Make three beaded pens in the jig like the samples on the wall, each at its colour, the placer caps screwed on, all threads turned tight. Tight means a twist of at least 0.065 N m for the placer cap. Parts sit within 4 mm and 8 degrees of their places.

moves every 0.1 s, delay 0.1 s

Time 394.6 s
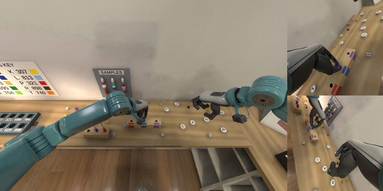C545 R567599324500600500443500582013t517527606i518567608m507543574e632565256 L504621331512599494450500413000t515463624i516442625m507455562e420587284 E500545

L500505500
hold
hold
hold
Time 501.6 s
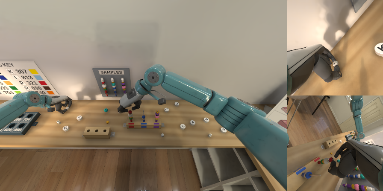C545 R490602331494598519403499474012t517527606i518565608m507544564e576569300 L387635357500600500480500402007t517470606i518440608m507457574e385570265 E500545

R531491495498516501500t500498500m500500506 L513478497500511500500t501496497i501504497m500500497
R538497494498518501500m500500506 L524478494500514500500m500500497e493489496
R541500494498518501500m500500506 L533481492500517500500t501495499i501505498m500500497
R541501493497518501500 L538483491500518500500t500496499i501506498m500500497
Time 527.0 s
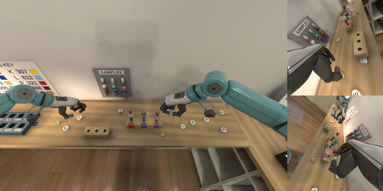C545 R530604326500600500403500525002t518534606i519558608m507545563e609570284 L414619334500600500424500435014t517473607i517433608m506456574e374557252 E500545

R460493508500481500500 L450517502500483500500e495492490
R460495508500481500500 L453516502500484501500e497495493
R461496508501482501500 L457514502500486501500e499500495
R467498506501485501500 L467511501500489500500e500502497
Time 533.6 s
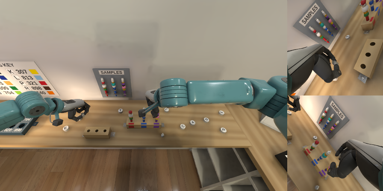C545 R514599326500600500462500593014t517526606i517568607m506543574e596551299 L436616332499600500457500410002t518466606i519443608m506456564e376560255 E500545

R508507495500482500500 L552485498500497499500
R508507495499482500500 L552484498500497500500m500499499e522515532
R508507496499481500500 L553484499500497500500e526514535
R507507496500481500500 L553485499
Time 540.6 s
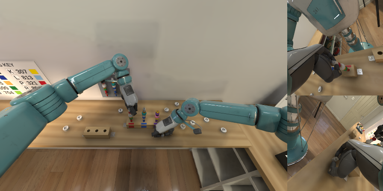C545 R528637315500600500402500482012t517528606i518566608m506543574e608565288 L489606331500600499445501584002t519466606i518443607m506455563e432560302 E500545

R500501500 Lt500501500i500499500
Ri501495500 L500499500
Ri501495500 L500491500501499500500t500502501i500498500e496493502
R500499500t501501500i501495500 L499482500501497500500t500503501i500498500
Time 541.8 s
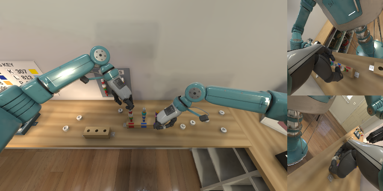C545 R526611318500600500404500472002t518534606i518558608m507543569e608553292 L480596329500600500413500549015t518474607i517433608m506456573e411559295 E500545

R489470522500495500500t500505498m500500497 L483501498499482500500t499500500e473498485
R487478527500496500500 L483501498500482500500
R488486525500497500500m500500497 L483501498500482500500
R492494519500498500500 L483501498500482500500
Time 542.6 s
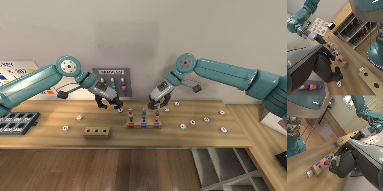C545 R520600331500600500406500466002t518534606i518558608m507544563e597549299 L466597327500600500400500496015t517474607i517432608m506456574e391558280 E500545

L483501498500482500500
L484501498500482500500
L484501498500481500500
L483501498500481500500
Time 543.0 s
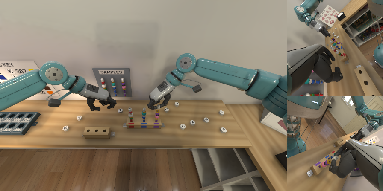C545 R520600331500600500406500466002t518534606i518558608m507544563e597549299 L458598326500600500405500468015t517474607i517432608m506456574e384556272 E500545

L483501497500482500500
L484500497500482500500
L484501498500482500500
L484501498500482500500
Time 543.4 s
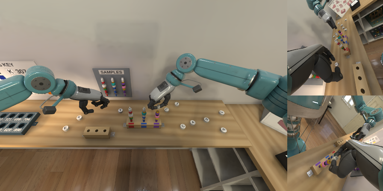C545 R520600331500600500406500466002t518534606i518558608m507544563e597549299 L452598325500600500416500446015t517474607i517432608m506456574e378554264 E500545

L483501498500481500500
L483501498500481500500
L484501497500482500500
L486501498500484500500
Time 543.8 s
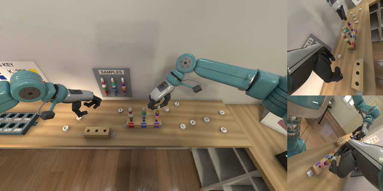C545 R520600331500600500406500466002t518534606i518558608m507544563e597549299 L445598324500600500434500425015t517474607i517432608m506456574e375552257 E500545

L491500499500490500500
hold
R500500500500499500500
hold
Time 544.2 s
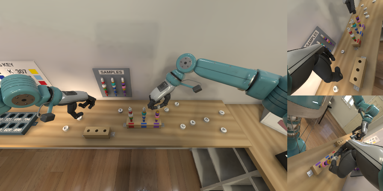C545 R520600331500600500406500466002t518534606i518558608m507544563e597549299 L442598324500600500443500418015t517474607i517432608m506456574e374551255 E500545

hold
hold
R500503500
R500505500
R499506501
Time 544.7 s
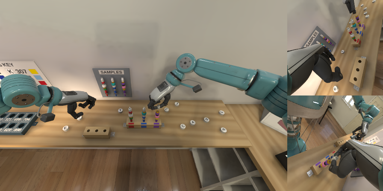C545 R520601331500600500406500465002t518534606i518558608m507544563e597550299 L442598324500600500443500418015t517474607i517432608m506456574e374551255 E500545

R499506501
R500506500
R500506500
R500506500
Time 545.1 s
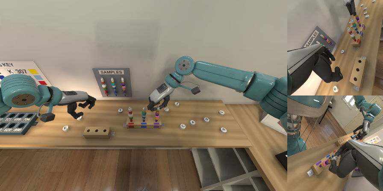C545 R520604331500600500406500465002t518534606i518558608m507544563e597551299 L442598324500600500443500418015t517474607i517432608m506456574e374551255 E500545

R500506500t499504498i501494496m500501500
R500506500
R500504500
R500502500
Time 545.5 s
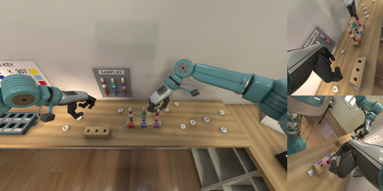C545 R520606331500600500406500465003t517534606i518558607m507545563e596552299 L442598324500600500443500418015t517474607i517432608m506456574e374551255 E500545

hold
hold
R501502500500508499500e506496498
R501502501500518499500
R502502501500530500500 L500500500
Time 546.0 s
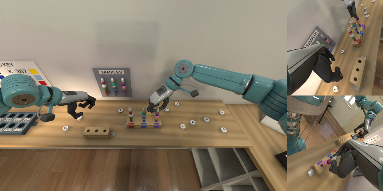C545 R520606331500600500404500473003t517534606i518558607m507545563e599551298 L442598324500600500443500418015t517474607i517432608m506456574e374551255 E500545

R503503500500539500500
R503503500500543500500e521484489
R502502499500542500500e514489492
R501502499500540500500
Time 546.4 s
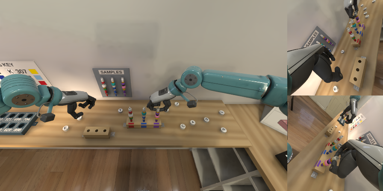C545 R521606332501600500404501528003t516534606i519558607m507545563e607546294 L442598324500600500443500418015t517474607i517432608m506456574e374551255 E500545

R501502499500542500500
R501502499500544500500
R501501499501547501500
R501501499501551501500
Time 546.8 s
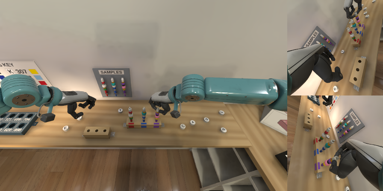C545 R521606331501600499438501579002t516534606i519558607m507545563e605550294 L442598324500600500443500418015t517474607i517432608m506456574e374551255 E500545

R501501499501555500500
R500501499500557500500e456514519
R500501498500550500500
R500501498501529499500
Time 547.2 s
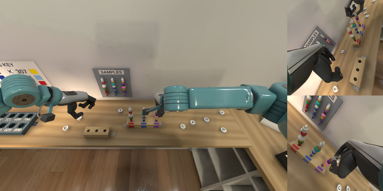C545 R521606331499600500513501599003t516534606i519558607m507545563e590556301 L442598324500600500443500418015t517474607i517432608m506456574e374551255 E500545

hold
R501501500t501504498i501494498
hold
hold
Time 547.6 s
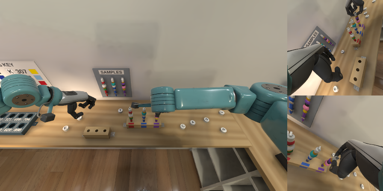C545 R521606331500600501528499596003t516534606i519558607m507545563e587557301 L442598324500600500443500418015t517474607i517432608m506456574e374551255 E500545

Rt501503499i501496499
R500502500t500501500i500499500
Rt500499500i500501500
R500500500t500498500i500502500
R501491500t500497501i500502500
R501483500500498500500t500497501i500502500
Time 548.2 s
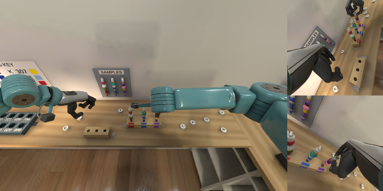C545 R521605330500600500528499596006t516532606i519560607m507545563e587556301 L442598324500600500443500418015t517474607i517432608m506456574e374551255 E500545

R500486500500491500500t500494500i499507500m500499503
R500493500500484500500m500499506
R500497500500481500500i499505500m500500506e517491495
R500498500500481500500m500500506
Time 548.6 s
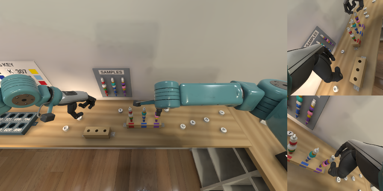C545 R521601331500600501509499600014t516526606i518567607m507544568e592552300 L442598324500600500443500418015t517474607i517432608m506456574e374551255 E500545

R500498500500481500500t501500500m500499505
R500498500499481500500m500499504
R500497500499481500500
R500497500500481501500
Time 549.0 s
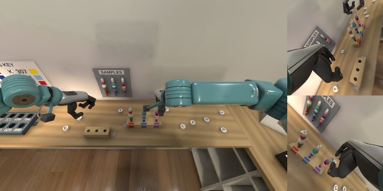C545 R521600330501600500484500599014t517526606i517567607m507543573e599550298 L442599324500600500443500418015t517474607i517432608m506456574e374551255 E500545

R500497500500481501500m500500501
R500498500500481500500
R500498501500481500500e512493494
R500498501500481500500
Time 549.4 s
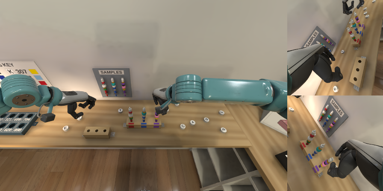C545 R521599331500600500453500588014t517526606i517567607m507543574e605548295 L442599324500600500443500418015t517474607i517432608m506456574e374551255 E500545

R500498500500481500500
R501498500500481500500
R500498500500481500500
R500498500500481500500
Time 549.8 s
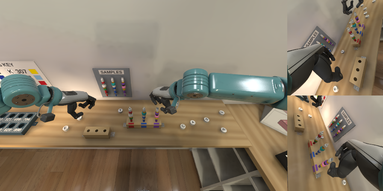C545 R521598331500600500433500574014t517526606i517567607m507543574e608547293 L442598324500600500443500418015t517474607i517432608m506456574e374551255 E500545

R500498500500481500500
R500498500500481500500
R500498500500481500500
R500498500500481500500
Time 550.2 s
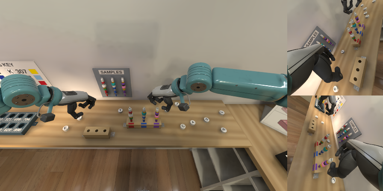C545 R521597331500600501415500552014t517526606i517567607m507543574e609546292 L442598324500600500443500418015t517474607i517432608m506456574e374551255 E500545

R500498500500481500500
R500498500500480500500
R500498500500480500500
R500498500500481500500e493499505
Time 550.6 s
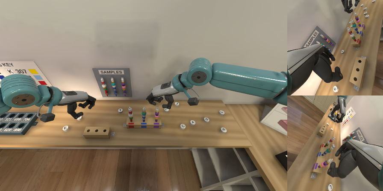C545 R521596331500600500403500526014t517526606i517567607m507543574e608546293 L442598324500600500443500418015t517474607i517432608m506456574e374551255 E500545

R500498501500481500500
R500498501500481499500
R500498500500481499500
R500498500500481500500
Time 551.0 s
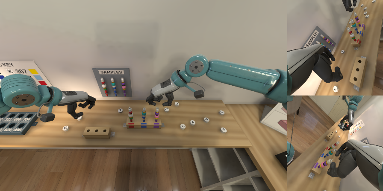C545 R521595331500600500400500498014t517526606i517567607m507543574e604547295 L442598324500600500443500418015t517474607i517432608m506456574e374551255 E500545

R500498500500480500500
R499498500500480500500
R499498501500481500500
R500498501500481500500
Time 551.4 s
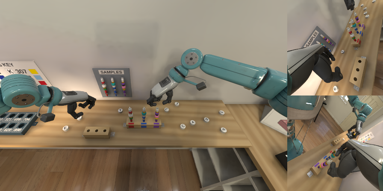C545 R521594331500600500406500465014t517526606i517567607m507543574e598548298 L442598324500600500443500418015t517474607i517432608m506456574e374551255 E500545

R500498500500481499500
R499498500500483499500
R499498500500489500500
hold
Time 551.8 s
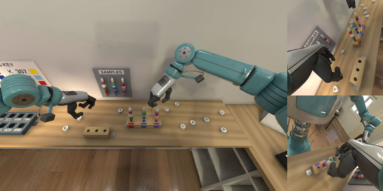C545 R521593331500600500416500445014t517526606i517567607m507543574e592549301 L442598324500600500443500418015t517474607i517432608m506456574e374551255 E500545

hold
hold
Lt501502504i499496506m500500504
Lt501512513i500484515m499499521
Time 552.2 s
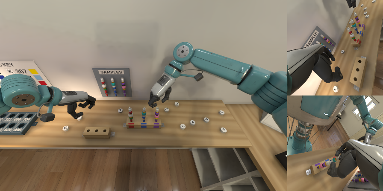C545 R521593331500600500417500444014t517526606i517567607m507543574e592549301 L442598324500600500443500418018t518476610i517429612m506457577e374551255 E500545

Lt500525517i502472516m498478542
Lt499529512i504471509m500445544
Lt499524503i506480501m501447527
Lt498512499i505492499m502463507
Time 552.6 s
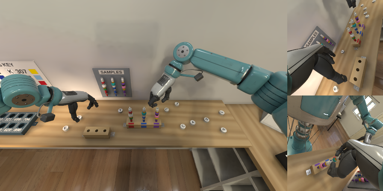C545 R521593331500600500417500444014t517526606i517567607m507543574e592549301 L442598324500600500443500418092t517508624i522395625m506405626e374551255 E500545

Lt498507498i503497499m501483499
hold
hold
Ri500500501
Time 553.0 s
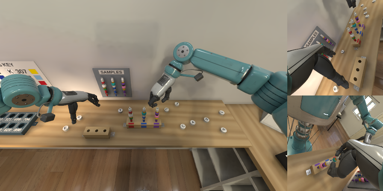C545 R521593331500600500417500444015t517526607i517568608m507543574e592549301 L442598324500600500443500418096t515513623i523397625m506394625e374551255 E500545

Rt500498504i499504506m499500504
Rt501488513i500516515m498505522
Rt500476517i502529516m498528544
Rt499469512i504530509m501552543
Rt500475504i504515502m502551526
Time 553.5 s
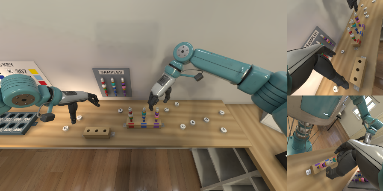C545 R521593331500600500417500444079t517497625i520601625m506581624e592549301 L442598324500600500443500418096t515513623i523397625m506394625e374551255 E500545

Rt498487499i505507499m501534507
Rt498494498i503503499m501517500
Rt498498499
Rt499503501i501495501m500498499e500496500 Lt500497501i501502500m500503500
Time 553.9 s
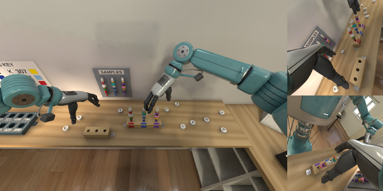C545 R521593331500600500417500444096t515488623i523605624m507605626e592549301 L442598324500600500443500418096t515513623i523397625m506394625e374551255 E500545

R500500500500497500500t500509501i501489501m500490499 Lt500492501i501507500m500509500
R500499501500493500500t500514501i500485501m500488500 L501500500t500489501i500509500m500513500
R500498500500491500500t500513500i500488500m500488500 L505500500500497500500t500489500i500507499m500512500
R500498501500491500500t500511500i500489500m500488500 L510498501500493500500t500488500i500509499m500512500
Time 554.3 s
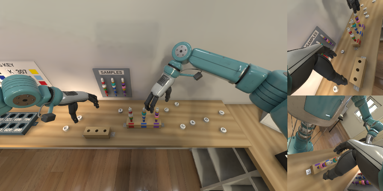C545 R521593331500600500422500437074t515502625i524590626m507592625e590548302 L443599324500600500444500417079t515501624i524407626m506407625e375552256 E500545

R500498500500492500500t500512500i500489500m500488500 L515497502500491500500t500487500i500510499m500512500
R500498500500492500500t500513500i500489500m500488500 L518496503500489500500t500487500i500511500m500512500e509505519
R499499500500492500500t500511500i500488500m500488500 L520496503500488500500t500488500i500513500m500512500e510505521
R499500501500492500500t500510500i500488500m500488500 L520496503500488500500t500489500i500512500m500512500
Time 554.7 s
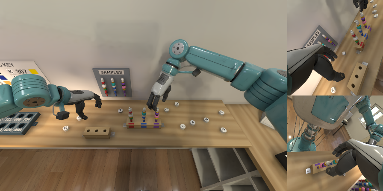C545 R521592331500600500430500428045t515516625i524576626m507576625e586547303 L450597325500600500458500409049t515486624i524421625m506422625e378554263 E500545

R500500500500491499500t500509500i500494500m500490500 L520496502500488500500t500490500i500512500m500512500
R500501500500491499500t500508500i500495500m500495500 L520496502500488500500t500491500i500505500m500505500
R500502500500492500500t500504500m500497500 L520496502500488500500t500498500i500505500m500504500
R500502500500492500500t500501500 L520496502500488500500t500497500
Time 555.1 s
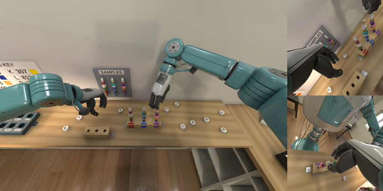C545 R521592331500600500440500420027t515526625i524567626m507567625e582547304 L458595326500600500475500403029t515476624i524432625m506432625e385557273 E500545

R500502500500492500500t500505499i500496499m500496499 L519496502501488500500t500499500i500501500m500501500
R499502500500492500500t500501500i500499500m500499500 L519496502500488500500t501494499i500502499m500503499
R500502500500492500500m500501500 L520496502500489500500t500499500i501500500m500501500
R501502500500491500500t500499500 L520496503500489500500t500497500i500502500m500502500
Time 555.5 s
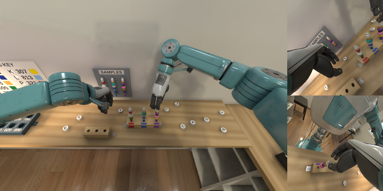C545 R521593331500600500450500413023t515527624i524565626m507565625e578547305 L467594327500600500493500400023t515472624i524434625m506435625e395560283 E500545

R500502500500491500500i500501500 L520497503500488500500t500500501i500499501m500499501
R500502500500492500500 L519497502500488500500m500499500
R500502500501492500500 L519496502500488500500t500501500i500499500e529499519
R500502500501492500500e492496501 L520496502500488500500e528492519
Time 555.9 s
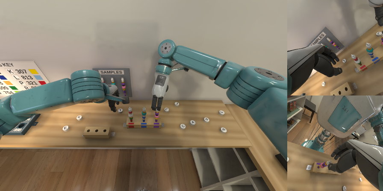C545 R521594331500600500462500407024t515527624i524566626m507567625e575547306 L475592328501600500511500401023t515472625i524434626m506434625e407561292 E500545

R500502500500492500500 L520496502500488501500e528488518
R500502500500492500500 L520496502500488501500e528486517
R500505500500494499500 L519499502500489500500e526487514
R500508501500496499500 L518501502500489500500e524487512
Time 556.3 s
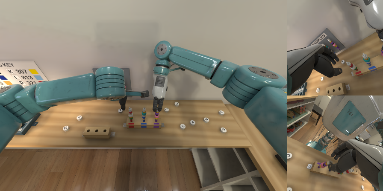C545 R521596331500600500473500404024t515527624i524566626m507567625e572547306 L485591329500600500531500405024t515473624i524434625m506434625e419556299 E500545

R500511500 L514507502500490500500e520490509
R500511500 L509512501500490500500e515493506
R500510500 L504517501500493500500e508495503
R499508500 L502518500500496500500e503496501
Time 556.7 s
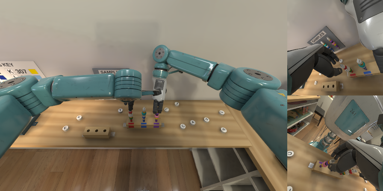C545 R521600331501600500474500403024t515527624i524566626m507567625e571549306 L488597330499600500542500409024t515473624i524434625m506434625e426552302 E500545

L500517500e500497500
R500501500 L500513500e498498500
Le498499500
L500502500
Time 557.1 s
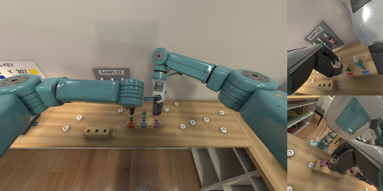C545 R521601331501600500474500403024t515527624i524566626m507567625e570550306 L488601330500600500543500410024t515473624i524434625m506434625e426552302 E500545

hold
hold
R498499500500502501500t500503500i500497500m500498500 L500499501500502499500t500497500i500503500m500502500e497495500
R497499500500504501500t500505500i500494500m500492500 L500499501500504499500t500495500i500505500m500505500e496490501
R498500499500504500500m500495500 L500500500500505500500t500495500i500505500e496490501
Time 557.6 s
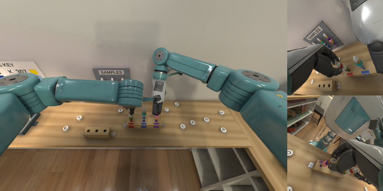C545 R520601331500600500471500404019t515530624i524564626m507564625e571550306 L488601330500600500540500409019t515470624i524436625m506436625e425549303 E500545

R499500500500505500500t500504500i500494500m500495500 L500500500500506500500t500495500i500505500m500505500e496492500
R500500500500511500500t500504500i500495500m500496500 L500500500500510500500t500496500i500505500m500505500
R500501500500518500500t500504500 L499501500500518500500t500499500i500501500m501500500
R501501500500532500500t500502499m500499499e533503493 L499501500500532500500t500494498i499503499m500502499
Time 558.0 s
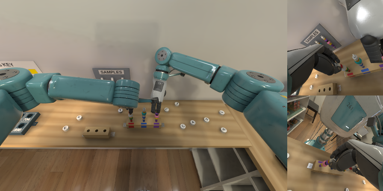C545 R520601331500600500456500410009t515534624i524558626m507558625e575551305 L488601330500600500525500403010t515466625i524441626m506441625e421547302 E500545

R502501500500545500500t501506498i499496499m500498499 L499500500500545500500t501488496i499506498m500505498
R503500499500551500500t501510497i498494498m499496498 L499500500500551500500t501484494i499508497m499508497
R503500499500552501500e550500481 L498500500500552500500t501486495
R502500499500549501500t502510497i499494498m500495498 L498499500500549499500
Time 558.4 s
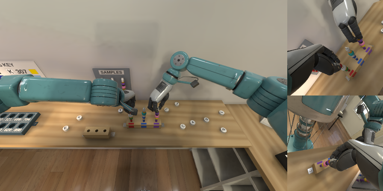C545 R521601331501600500408501460006t514536624i523556626m506557625e596552299 L488602330499600500455499411004t516462623i524443625m506443624e405544294 E500545

R501500499500545501500m500495498 L499499500500545499500t500488496m500505498
R501499499500542501500 L499499501500542499500i498506498
R501499499500540501500t502508498 L499499502500540500500t500489496
R500500498500539501500t501507498i499495498m500497499 L500499502500539500500t500490497
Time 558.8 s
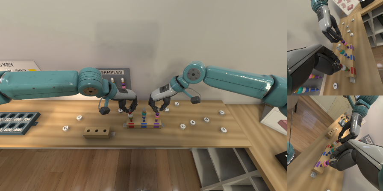C545 R521601331501600500403501523005t515536624i524556625m506557624e607549293 L487601330500600500411500454005t516462623i524443625m506443625e400541291 E500545

R500500498500540500500 L500500502500540500500i499506498m500504498
R500500499500541500500t501506498i499496499 L500500501500542500500t500491497e516510510
R499500500500544501500t502506498 L500500500500545500500i499505498
R499500500500549501500 L501500500500549500500t500492497
